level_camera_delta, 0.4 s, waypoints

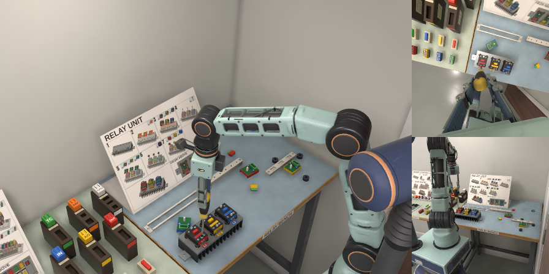R 36 1111 1018, 0 100 -1, 27 1 96, 31. Base. Camera 1382, 2 65 76, 100 -4 0

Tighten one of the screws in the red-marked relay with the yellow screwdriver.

R497503501500599500491
